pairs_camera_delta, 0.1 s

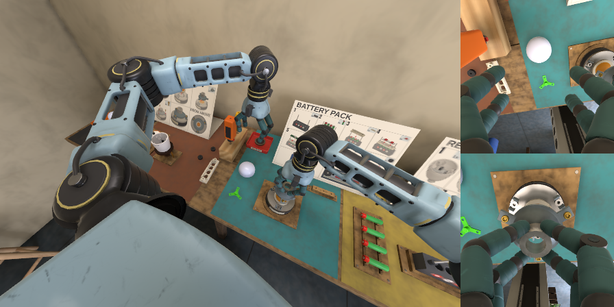R 198 115 526, 0 64 77, 88 37 -30, 10, tips 18 -15 129, 19 11 130, -19 11 130, -19 -13 130. L 80 -80 551, 1 64 77, 79 47 -40, 69, tips 19 43 131, 19 -43 131, -19 -42 131, -19 42 131. Base. Head 41 50. Camera 617, 0 -64 -77

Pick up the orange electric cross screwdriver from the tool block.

R: position x=+0 y=+8 z=+11 rotation rx=+0.6 ry=+0.0 rz=+0.0 grip=-10 thumb thumb_x=+0 thumb_y=+9 thumb_z=-3 index index_x=+1 index_y=-19 index_z=-10 middle middle_x=+1 middle_y=-18 middle_z=-10 ring ring_x=+1 ring_y=+23 ring_z=-12 | L: position x=-37 y=-53 z=+19 rotation rx=+0.4 ry=-3.9 rz=-3.9 grip=+1 thumb thumb_x=+0 thumb_y=+0 thumb_z=+0 index index_x=+0 index_y=+0 index_z=+0 middle middle_x=+0 middle_y=+0 middle_z=+0 ring ring_x=+0 ring_y=+0 ring_z=+0 | base forward=+0 left=+0 turn_left=+0.0 | head pan=-0.1 tilt=+0.0
